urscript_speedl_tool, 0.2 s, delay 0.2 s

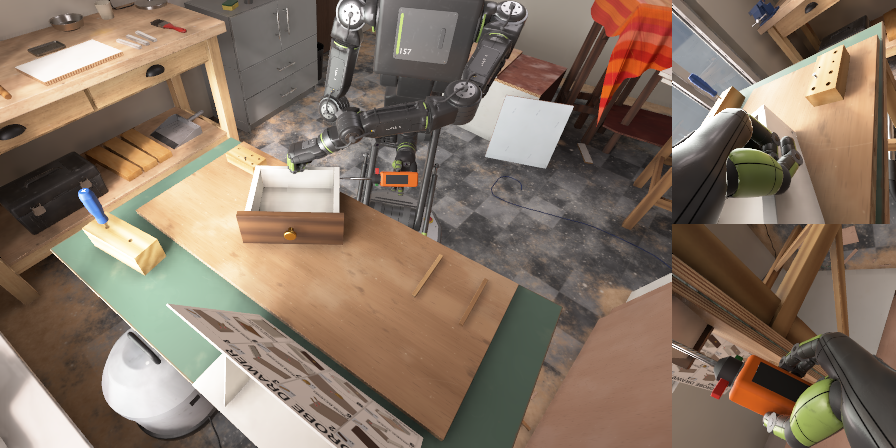R 191 710 821, -22 -48 -85, 1 87 -50, 36, tips 15 22 124, 24 72 126, 5 72 125, -10 43 56, -22 42 51. L -104 700 830, -24 97 -2, 97 24 -3, 0, tips 35 -65 102, 21 -42 64, 6 -40 65, -10 -37 59, -22 -37 54. Base. Camera 1594, 1 74 67, 100 -1 0

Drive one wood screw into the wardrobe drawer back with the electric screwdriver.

speedl(in_tool([0.007, 0.000, 0.005, 0.00, 0.00, 0.00]), a=5) # right
rq_move(200) # right
set_thumb([0.000, 0.000, 0.000]) # right
set_index([0.000, 0.000, 0.000]) # right
set_middle([0.000, 0.000, 0.000]) # right
set_ring([0.000, 0.000, 0.000]) # right
set_little([0.000, 0.000, 0.000]) # right
speedl(in_tool([-0.001, 0.002, 0.000, 0.00, 0.00, 0.00]), a=5) # left
rq_move(255) # left
set_thumb([0.000, 0.000, 0.000]) # left
set_index([0.000, 0.000, 0.000]) # left
set_middle([0.000, 0.000, 0.000]) # left
set_ring([0.000, 0.000, 0.000]) # left
set_little([0.000, 0.000, 0.000]) # left
set_base([0.000, 0.000, 0.00])
